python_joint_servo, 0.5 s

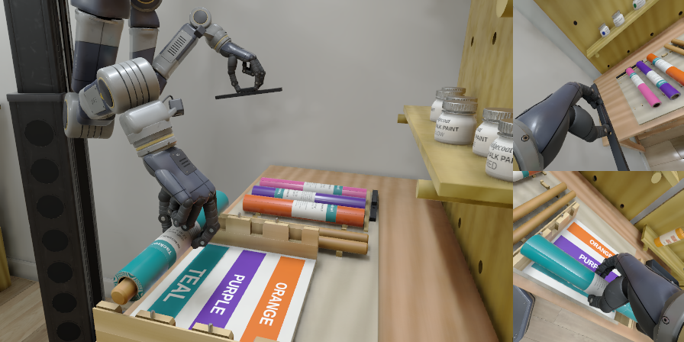R joints 37 -16 29 117 24 -83 -38, 206 -413 120, -19 9 -98, 89 -41 -21, 37, tips 15 21 124, 23 73 125, 7 73 125, -11 42 56, -22 42 51. L joints 16 0 4 137 29 -97 -26, 374 201 295, 17 -6 -98, -92 35 -18, 42, tips 15 -19 124, 24 -75 126, 6 -75 125, -10 -43 55, -22 -42 50. Torso joints 664. Base. Camera 241 -980 395, 13 95 -29, 99 -13 2
right.servo_j([0.644, -0.285, 0.514, 2.043, 0.416, -1.446, -0.660])
right.gripper.move(0.037)
right.move_thumb(0.015, 0.021, 0.124)
right.move_index(0.023, 0.073, 0.125)
right.move_middle(0.007, 0.073, 0.125)
right.move_ring(-0.011, 0.042, 0.056)
right.move_little(-0.022, 0.042, 0.051)
left.servo_j([0.283, 0.000, 0.065, 2.396, 0.500, -1.690, -0.462])
left.gripper.move(0.042)
left.move_thumb(0.015, -0.019, 0.124)
left.move_index(0.024, -0.075, 0.126)
left.move_middle(0.006, -0.075, 0.125)
left.move_ring(-0.010, -0.043, 0.055)
left.move_little(-0.022, -0.042, 0.050)
torso.move(0.664)
base.move(0.000, 0.000, 0.000)

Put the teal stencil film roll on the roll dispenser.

right.servo_j([0.629, -0.321, 0.473, 1.997, 0.395, -1.347, -0.648])
right.gripper.move(0.023)
right.move_thumb(0.016, 0.040, 0.120)
right.move_index(0.022, 0.063, 0.123)
right.move_middle(0.006, 0.063, 0.122)
left.gripper.move(0.027)
left.move_thumb(0.017, -0.038, 0.120)
left.move_index(0.023, -0.066, 0.124)
left.move_middle(0.006, -0.066, 0.122)
left.move_ring(-0.011, -0.044, 0.055)
left.move_little(-0.021, -0.041, 0.051)
